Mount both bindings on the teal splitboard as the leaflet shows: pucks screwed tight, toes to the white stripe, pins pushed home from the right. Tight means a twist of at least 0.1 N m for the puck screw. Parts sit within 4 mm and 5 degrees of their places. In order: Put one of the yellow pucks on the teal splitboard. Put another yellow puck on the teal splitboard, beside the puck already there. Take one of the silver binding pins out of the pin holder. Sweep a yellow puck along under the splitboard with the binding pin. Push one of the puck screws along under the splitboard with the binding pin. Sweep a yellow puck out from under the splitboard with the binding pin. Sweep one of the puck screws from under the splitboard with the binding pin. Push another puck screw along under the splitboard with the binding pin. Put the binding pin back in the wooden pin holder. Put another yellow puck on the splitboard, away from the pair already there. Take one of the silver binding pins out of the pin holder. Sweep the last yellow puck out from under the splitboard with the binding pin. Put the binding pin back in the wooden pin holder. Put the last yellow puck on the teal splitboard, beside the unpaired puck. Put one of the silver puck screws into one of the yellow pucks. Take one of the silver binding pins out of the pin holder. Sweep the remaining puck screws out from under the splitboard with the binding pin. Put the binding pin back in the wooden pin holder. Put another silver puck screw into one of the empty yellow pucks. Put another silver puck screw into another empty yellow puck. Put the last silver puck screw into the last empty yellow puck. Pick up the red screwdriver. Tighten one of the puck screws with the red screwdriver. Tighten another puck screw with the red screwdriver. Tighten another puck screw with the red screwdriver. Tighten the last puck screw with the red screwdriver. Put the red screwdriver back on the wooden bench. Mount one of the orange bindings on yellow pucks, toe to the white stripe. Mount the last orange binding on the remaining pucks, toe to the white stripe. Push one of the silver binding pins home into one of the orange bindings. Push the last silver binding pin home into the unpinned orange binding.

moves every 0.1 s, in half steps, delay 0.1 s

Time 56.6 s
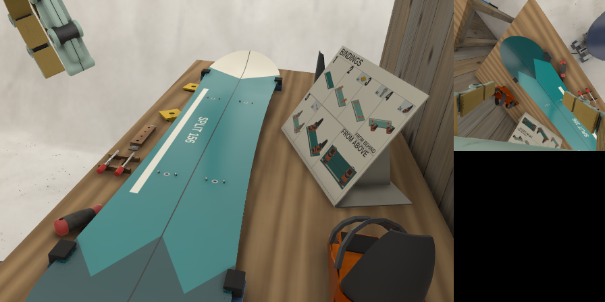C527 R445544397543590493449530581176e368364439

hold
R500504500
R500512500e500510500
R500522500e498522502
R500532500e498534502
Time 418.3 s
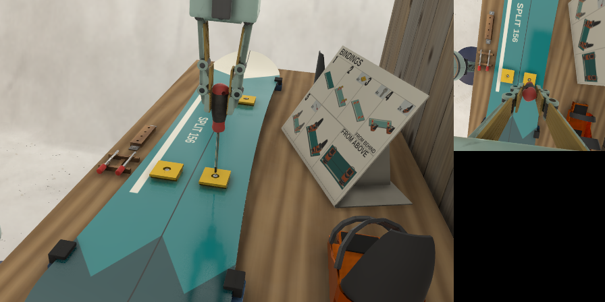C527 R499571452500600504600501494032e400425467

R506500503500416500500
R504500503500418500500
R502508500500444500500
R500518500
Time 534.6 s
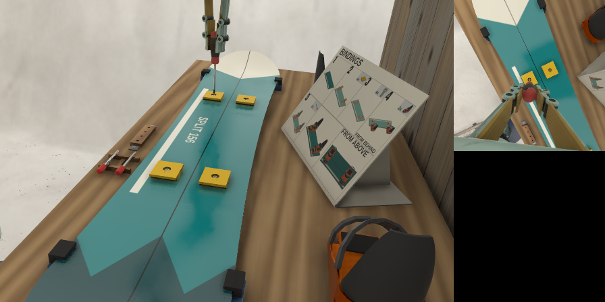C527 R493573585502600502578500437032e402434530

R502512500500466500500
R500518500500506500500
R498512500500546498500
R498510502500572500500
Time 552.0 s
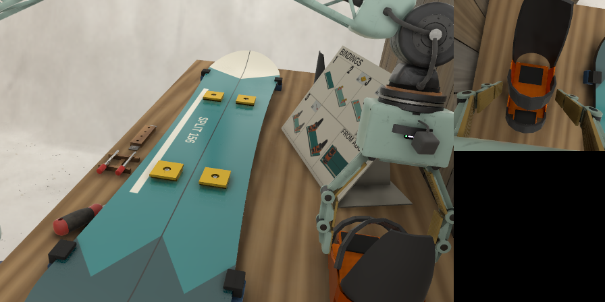C527 R565609386496598480402499517146e460495437

R501550496
R500530498
R498518498
hold
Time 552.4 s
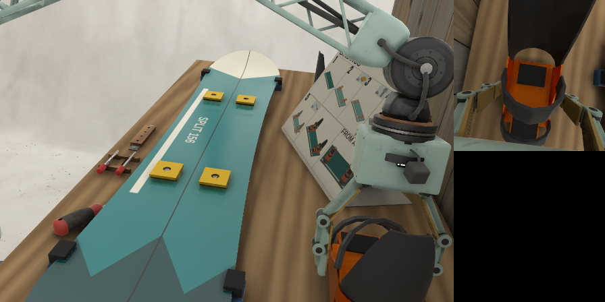C527 R566618385496598480402500517146e462499436

hold
hold
R500500500500500500460
R500502500500500500460
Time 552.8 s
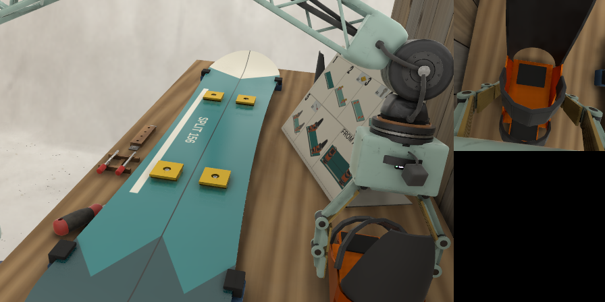C527 R565619385496598480402500517146e461499436

R500500500500500500460
R500500500500500500460
R500500500500500500460
R502500500500500500490
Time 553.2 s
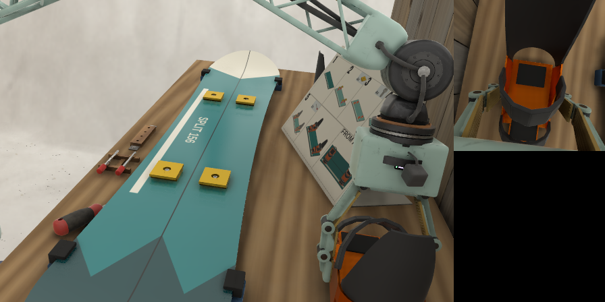C527 R565619385496598480402500517124e461499436

R502500500500500500490
R500500500498500500490
hold
hold
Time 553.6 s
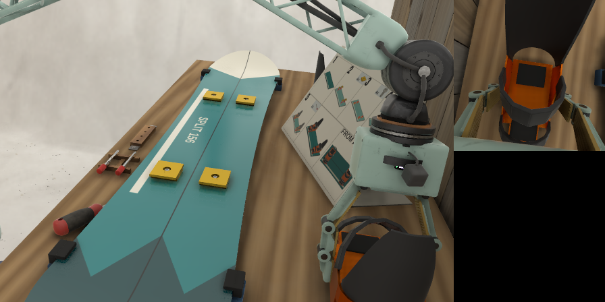C527 R565619385496598480402500518123e462499436

R500500500500500500500
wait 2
R500474500
R500450498
R500430500
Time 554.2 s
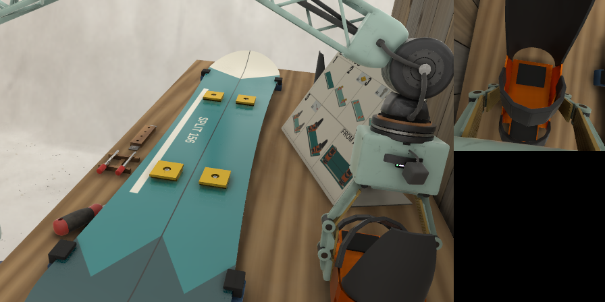C527 R565617385496598480402500517123e461499436

R502430500
R500450500
R500472500
hold
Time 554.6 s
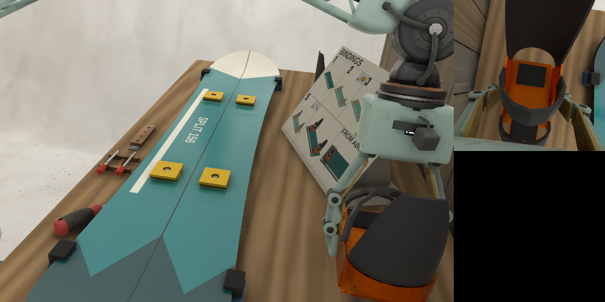C527 R565605385497598480402500517123e459494437

hold
hold
B500502500
B501509500
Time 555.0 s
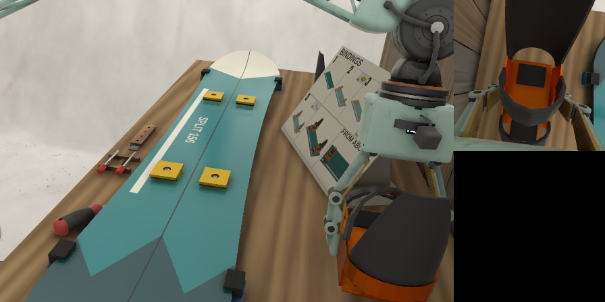C527 R566605385496598480402500518123e459494437

B501521500
B501535500
B501547500
B501554500
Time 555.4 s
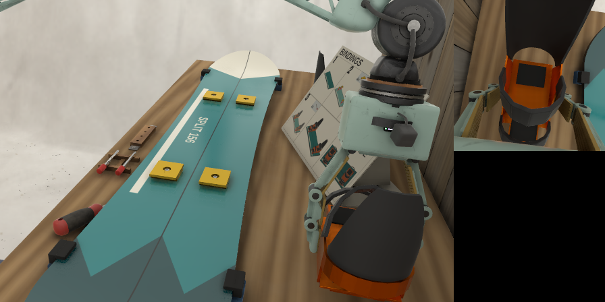C527 R555605387495598480402499518123e452495438

B502555500
B502549500
B501540500
B501527499
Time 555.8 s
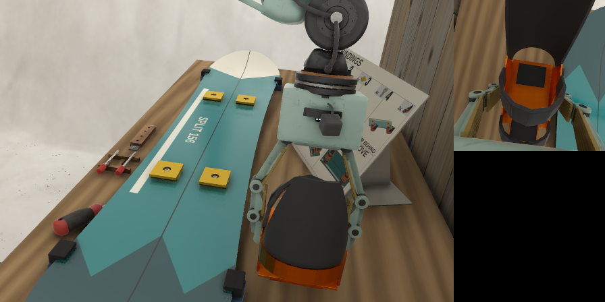C527 R533605391497598479402501517123e429494442

B500512499
hold
hold
hold
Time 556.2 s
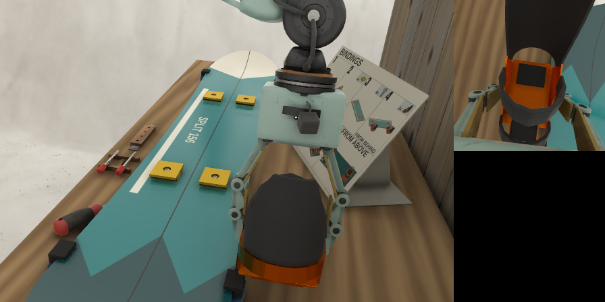C527 R528605391497598480402500518123e421493443

hold
hold
R504494523500482500500
R509492546498462500500
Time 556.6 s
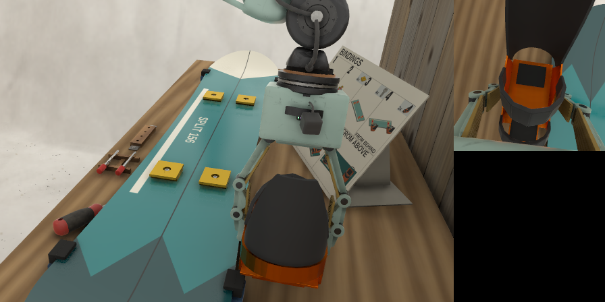C527 R529605391496598480401500516123e422494443

R513488561496452497500
R514488563498452498500
R512488563500452500500
R512490563500450500500
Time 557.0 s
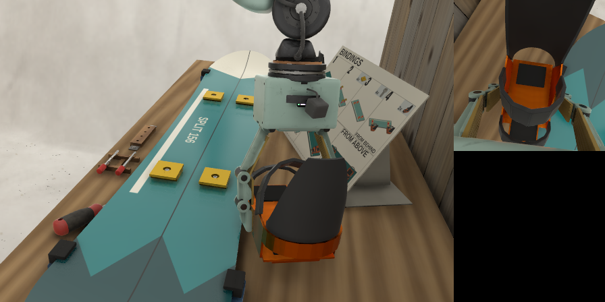C527 R531604403505597478402501481123e419485450

R512490563500450500500
R512490563500450498500
R514490563500452498500
R512488563500452498500
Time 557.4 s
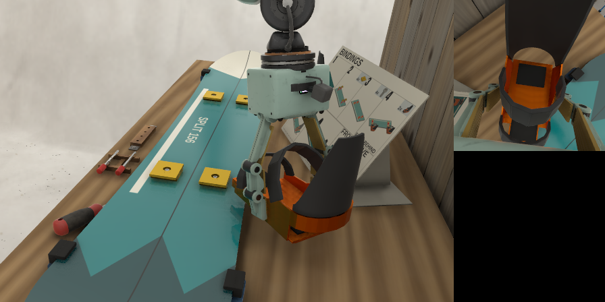C527 R534603417513597481416501445123e416478457

R512492563500450500500
R512490563500450500500
R512490563500450500500
R513492561500452498500
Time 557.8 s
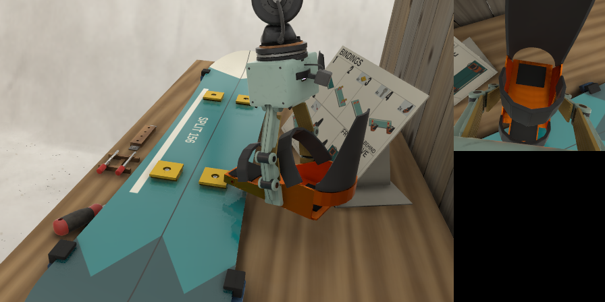C527 R537602430520597486443500418123e414473462

R512492563502452498500
R513492561502452500500
R517502545500462500500
R522516528500476500500
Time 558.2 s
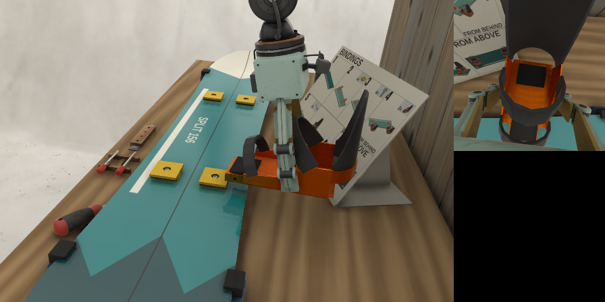C527 R540601443523597494476499403123e413471466

R518520513502488500500
R512514504
R504502499
hold
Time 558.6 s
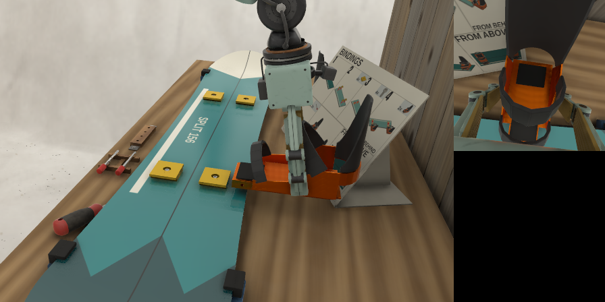C527 R543605446523597496484500401123e417476466

hold
hold
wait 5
R502494500
hold
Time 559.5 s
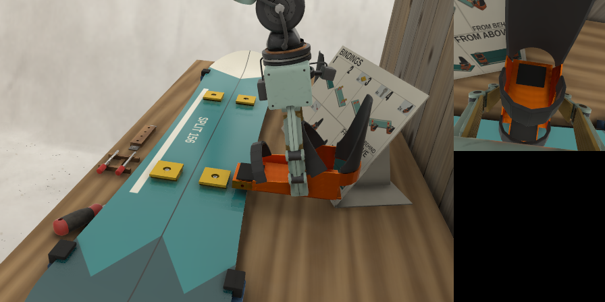C527 R543605446524597496484500401123e417476466

hold
R500496500500500498500
hold
R498496500
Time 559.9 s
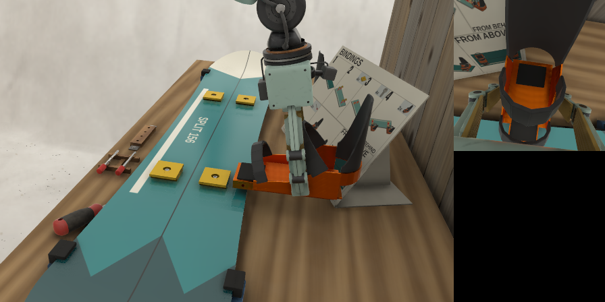C527 R544605446524597496484500401123e417476466

R498504500
R498512500
R498516502
R498512502500500498500
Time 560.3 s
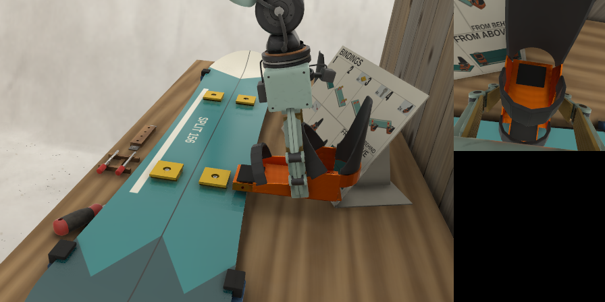C527 R544607446524597496484500401123e417476466

R496504501
R490498500
R479496503500500498500
R473496504
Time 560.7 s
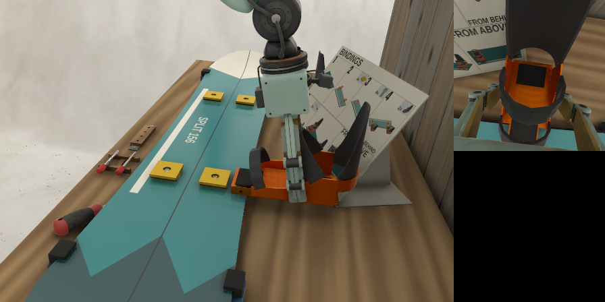C527 R543609446524597496484500401123e417476466

R477494504
R483496503500500498500
R486496502500500500500
R486494502
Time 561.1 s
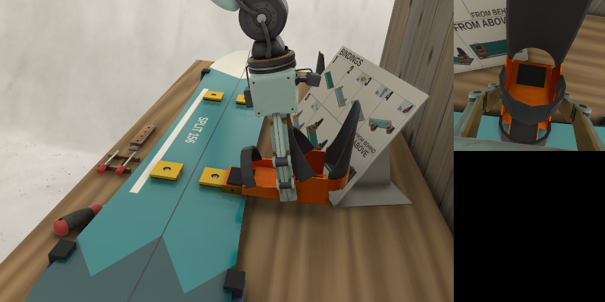C527 R538609447526597496484500401123e414471466

R486496502
R488496502
hold
hold
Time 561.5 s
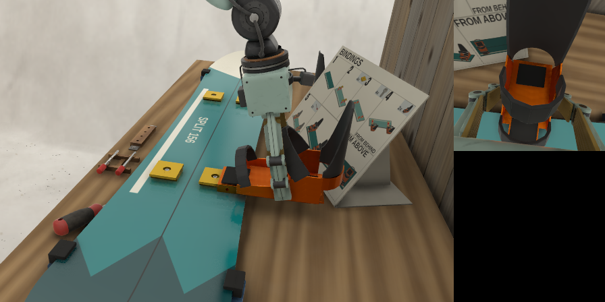C527 R535609447526596496484500401123e412469467

hold
hold
R488496502
R475496504
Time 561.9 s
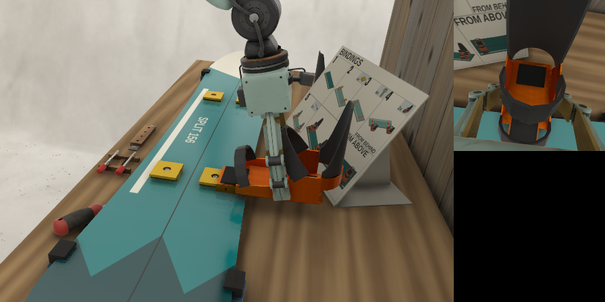C527 R535609447526597496484500401123e412469467

R463496506498500498500
R456496507
R448498508500500498500
R446498510
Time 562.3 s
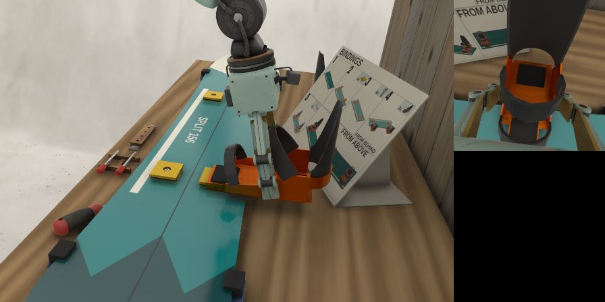C527 R528610448527596496484500401124e408463468

R448498510
R452500509500500502500
R458500508
R465498507
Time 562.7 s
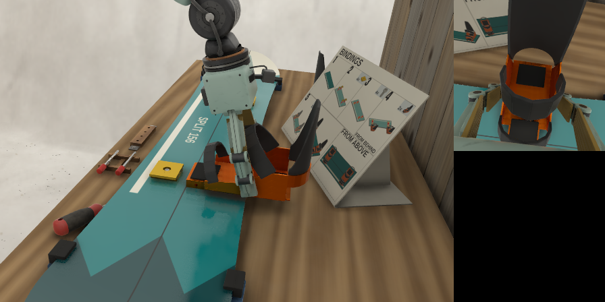C527 R518610450528596496484500401124e402456469

R473498504
R477498504
R479498505
R479498503500500500500
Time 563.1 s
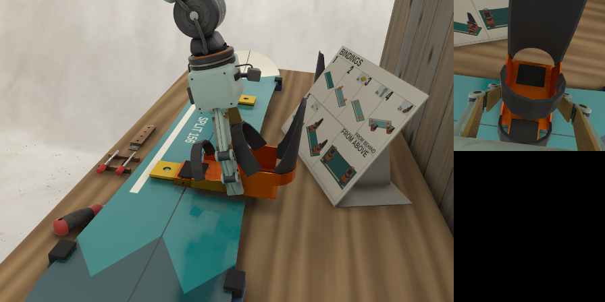C527 R511610451528596495484500401123e399453469

R477498503
R477498504
R473498506
R467498507
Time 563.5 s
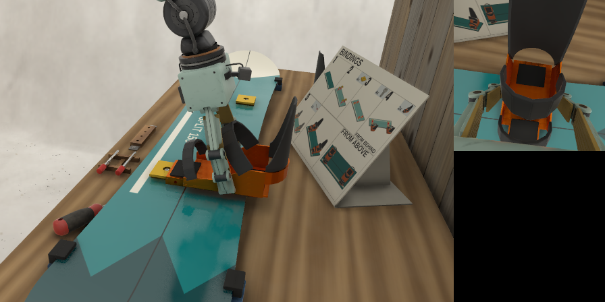C527 R506611452529596495484500401124e395449470

R461498506
R459498506
R461498506
R467498507
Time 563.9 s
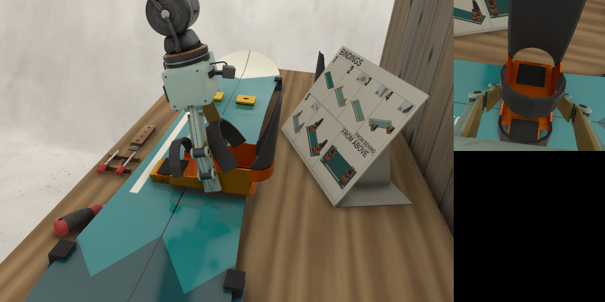C527 R499611453530595495484500401124e392446470

R471496506
R477496504
R481496503
R484496501
